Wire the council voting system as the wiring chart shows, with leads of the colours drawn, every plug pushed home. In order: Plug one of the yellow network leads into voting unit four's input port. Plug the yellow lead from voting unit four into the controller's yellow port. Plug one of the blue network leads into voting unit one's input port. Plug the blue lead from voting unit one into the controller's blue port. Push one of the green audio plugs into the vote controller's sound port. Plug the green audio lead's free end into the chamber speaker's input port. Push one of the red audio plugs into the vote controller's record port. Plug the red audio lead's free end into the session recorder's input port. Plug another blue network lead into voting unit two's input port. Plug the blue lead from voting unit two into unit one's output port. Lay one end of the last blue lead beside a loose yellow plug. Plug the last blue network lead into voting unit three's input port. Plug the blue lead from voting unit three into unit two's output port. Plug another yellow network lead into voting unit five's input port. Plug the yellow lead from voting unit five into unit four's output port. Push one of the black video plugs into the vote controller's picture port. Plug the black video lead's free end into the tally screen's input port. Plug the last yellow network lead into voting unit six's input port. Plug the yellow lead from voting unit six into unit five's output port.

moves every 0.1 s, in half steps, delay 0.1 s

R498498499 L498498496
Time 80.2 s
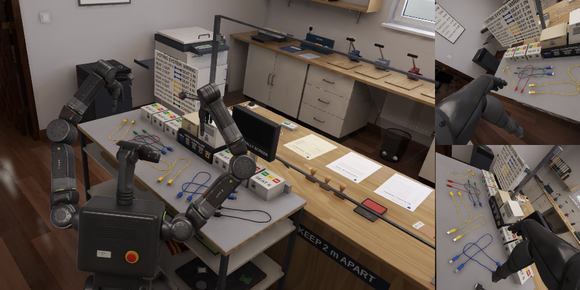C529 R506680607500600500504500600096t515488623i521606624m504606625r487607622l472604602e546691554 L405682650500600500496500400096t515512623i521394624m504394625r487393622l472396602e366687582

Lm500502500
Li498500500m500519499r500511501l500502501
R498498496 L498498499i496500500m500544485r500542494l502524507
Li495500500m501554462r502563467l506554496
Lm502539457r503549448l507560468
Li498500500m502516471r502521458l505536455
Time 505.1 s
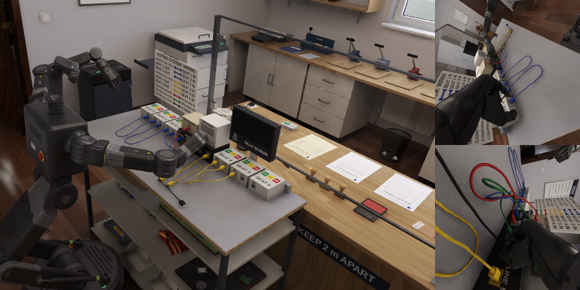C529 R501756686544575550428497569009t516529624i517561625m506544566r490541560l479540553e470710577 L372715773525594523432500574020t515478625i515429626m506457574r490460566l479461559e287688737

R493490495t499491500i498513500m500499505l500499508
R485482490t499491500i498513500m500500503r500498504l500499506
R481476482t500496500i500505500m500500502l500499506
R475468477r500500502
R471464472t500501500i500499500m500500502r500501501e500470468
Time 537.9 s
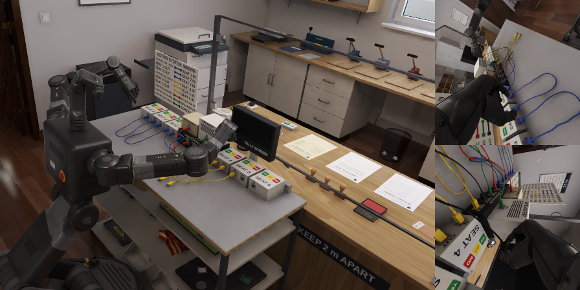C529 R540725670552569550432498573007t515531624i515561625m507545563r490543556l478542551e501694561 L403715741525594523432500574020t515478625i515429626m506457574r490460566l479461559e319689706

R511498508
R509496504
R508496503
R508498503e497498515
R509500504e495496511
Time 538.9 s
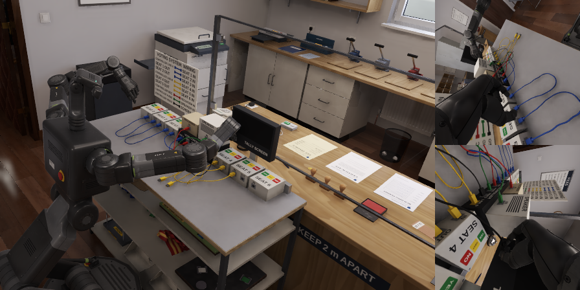C529 R543725673552570549432499574007t516531624i515561625m507545563r490543556l478542551e500693565 L403715741525594523432500574020t515478625i515429626m506457574r490460566l479461559e319689706

R509500504t501523492i504478491
R513500507t501527489i505473488
R515500506t501528489
R517500507i505473488
hold
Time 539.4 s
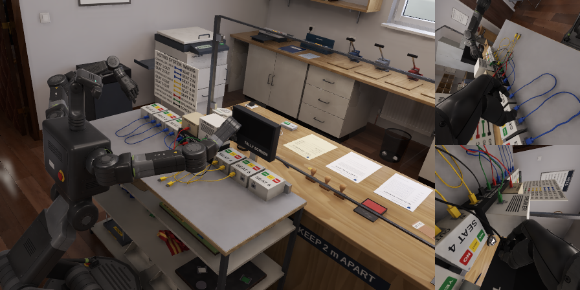C529 R543725673552570549432499574007t517532624i516561625m507545563r490543556l478542551e500694567 L403715741525594523432500574020t515478625i515429626m506457574r490460566l479461559e319689706

hold
R510502503
hold
hold
R508502499t502530487i506471486
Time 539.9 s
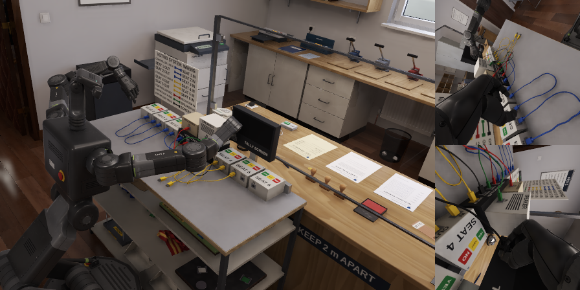C529 R544725674552570549432499574007t517531624i515561625m507545563r490543556l478542551e500694568 L403715741525594523432500574020t515478625i515429626m506457574r490460566l479461559e319689706

R510504497i506470486
R511504498
R513504499
R516504502
R518504503
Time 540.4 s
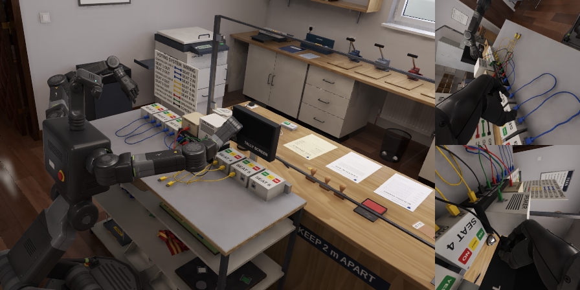C529 R544725674552570549432499573006t517532624i515561625m507545563r490543556l478542551e500694568 L403715741525594523432500574020t515478625i515429626m506457574r490460566l479461559e319689706

hold
R516506502
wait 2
R518506503t501530487i506469485
hold
R518506503
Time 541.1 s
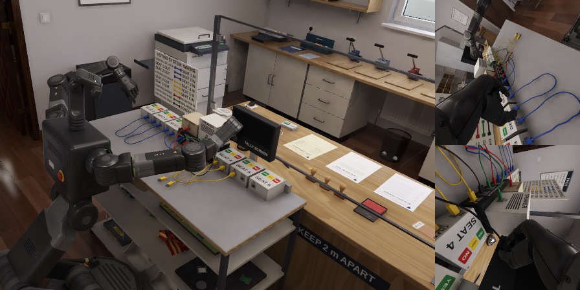C529 R545725674552570549432499573006t518532624i516561625m507545563r490543556l478542551e499695569 L403715741525594523432500574020t515478625i515429626m506457574r490460566l479461559e319689706

hold
hold
R507502500t500516495i503483494
R498498499500500500500t499500500i500499500
R497498500t500499500i500501500
R498496499t500499500i499501500
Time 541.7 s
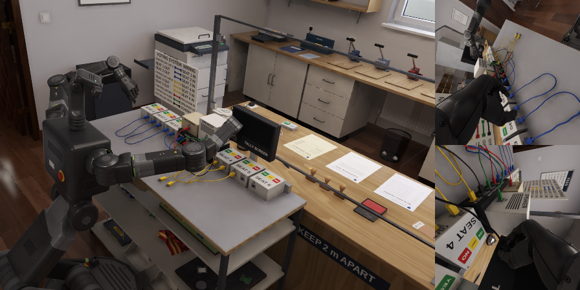C529 R545725674552570549432499573009t518530624i516562626m507545563r490543556l478542551e500694568 L403715741525594523432500574020t515478625i515429626m506457574r490460566l479461559e319689706

R492490494t500499500i499502500
R485482487t500499500i499503500
R478474479t499493500i500509500m500498503r500500503l501498502
R475468473t498492500m500499504r500499504l500499503
R472466470t498494500i500505500m499499508r500498507l501498506
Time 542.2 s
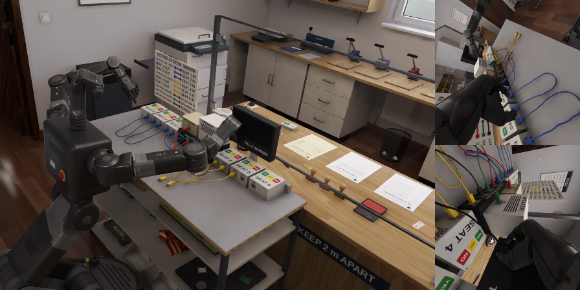C529 R541721672552570549432499573020t517523624i516571626m507544565r490542558l478541553e501691563 L403715741525594523432500574020t515478625i515429626m506457574r490460566l479461559e319689706

R472466470t498498500m499499507l500499504e503472465
R477472474m500500506r500501503
R482476480t499501500m500500502r500500502l500500502
R488486486m500500502r500500502
R493490493
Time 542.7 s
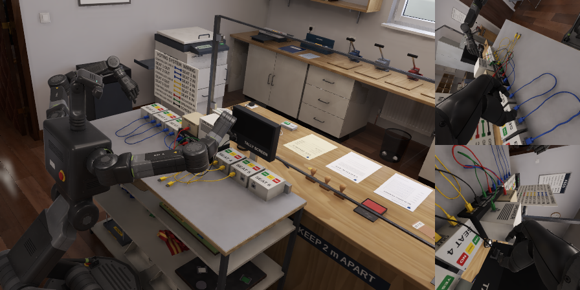C529 R536715667552570549432499573022t515521624i515572626m506543573r490541564l478540558e501687555 L403715741525594523432500574020t515478625i515429626m506457574r490460566l479461559e319689706

Rr500499501l501500501
Rr500499501
R500498497
hold
hold
R494500488499508502500
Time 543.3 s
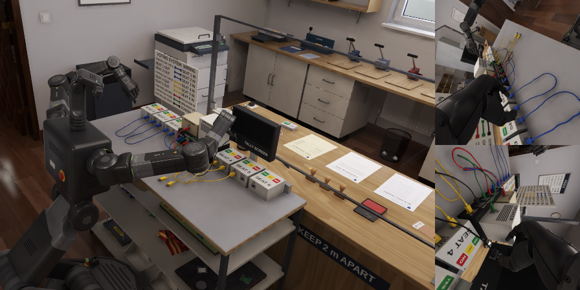C529 R535714666552570549432499573021t515521624i515572626m506543574r490540566l479539559e501686555 L403715741525594523432500574020t515478625i515429626m506457574r490460566l479461559e319689706

R485502480498516503500
R478504472497524505500
R474506467495530507500
R473506466494536508500e484444474
R473506466494538508500e478434482
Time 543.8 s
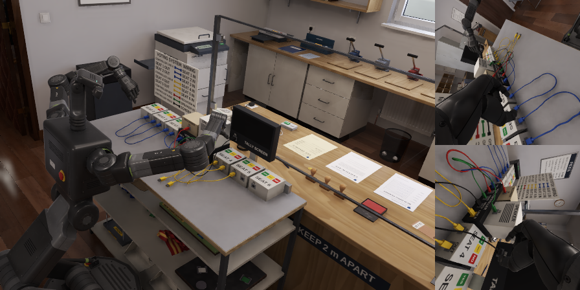C529 R530716658558575532452499588021t515521624i515572626m506543574r490540566l479539559e499678548 L403715741525594523432500574020t515478625i515429626m506457574r490460566l479461559e319689706

R473506466496538509500
R474508467497538510500e484460488
R476508468497538510500e491480491
R478506469497538510500
R478504469497538510500
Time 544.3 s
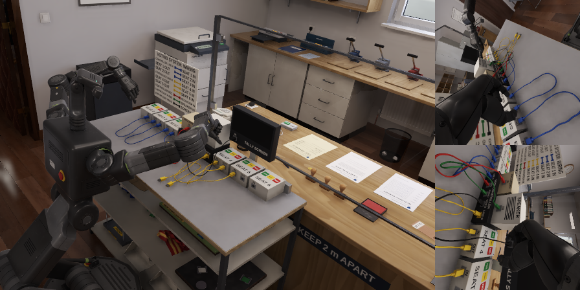C529 R524719651559579513480499598021t515521624i515572626m506543574r490540566l479539559e495668545 L403715741525594523432500574020t515478625i515429626m506457574r490460566l479461559e319689706

R478504469499538512500
R479506470499538512500
R481506472500538510500
R481506472500538510500e491482509
R482506470502540511500e491482506
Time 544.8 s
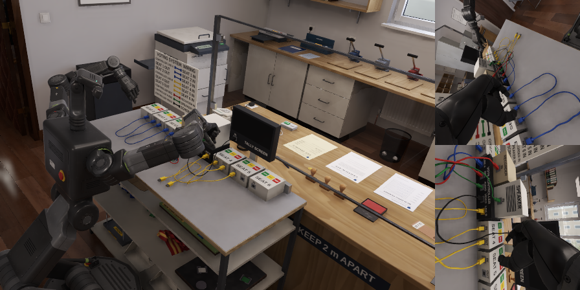C529 R519721643553585494514499599021t515521624i515572626m506543574r490540566l479539559e493664545 L403715741525594523432500574020t515478625i515429626m506457574r490460566l479461559e319689706

R484506471502538511500e491484509
R484508471503538510500
R484506471503538510500
R485508470503538510500
R488510469503538510500
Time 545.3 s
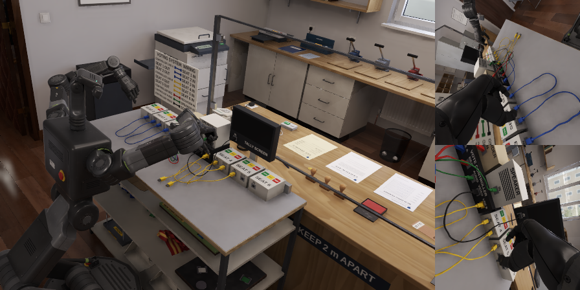C529 R514723636540589480546499589021t515521624i515572626m506543574r490540566l479539559e492661547 L403715741525594523432500574020t515478625i515429626m506457574r490460566l479461559e319689706

R489510470504538508500
R489512470506538509500e495492507
R490512469507536507500e497496505
R493514468507538507500e504508501
R495516469507538507500e513522499
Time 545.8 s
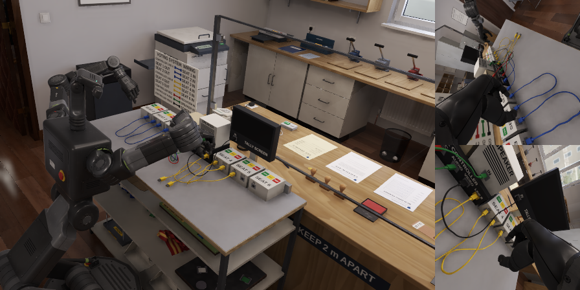C529 R511727628526593474572499569021t515521624i515572626m506543574r490540566l479539559e492661547 L403715741525594523432500574020t515478625i515429626m506457574r490460566l479461559e319689706

R499518470507538507500
R504518471508538506500
R508520471508538506500
R510522473509538504500
R513522472509538504500
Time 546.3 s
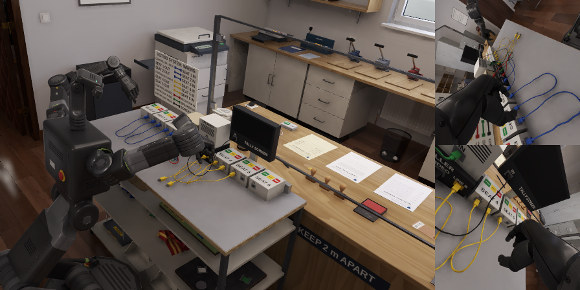C529 R512732622512596475591499541021t515521624i515572626m506543574r490540566l479539559e494665547 L403715741525594523432500574020t515478625i515429626m506457574r490460566l479461559e319689706

R513524472509536504500
R510524473509536504500
R507522470509538501500e504508498
R503522468509538501500e502506497
R502520467510538500500e504508491
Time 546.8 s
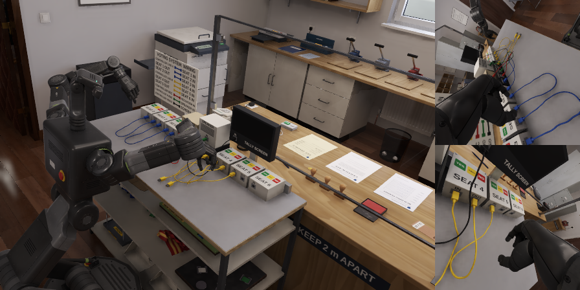C529 R514739615502598481600500509021t515521624i515572626m506543574r490540566l479539559e495668546 L403715741525594523432500574020t515478625i515429626m506457574r490460566l479461559e319689706

R498520464510538500500e504510491
R494520464510538500500e505512489
R491520461510538500500e504510488
R488518462511536498500
R487518459510536497500
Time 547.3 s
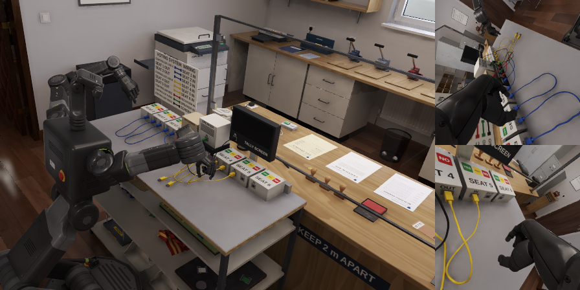C529 R512744606498600491596500473021t515521624i515572626m506543574r490540566l479539559e496671543 L403715741525594523432500574020t515478625i515429626m506457574r490460566l479461559e319689706

R487518459510538497500
R486518458510538497500
R483518458508536496500
R487516463507530497500
R489512470504522498500
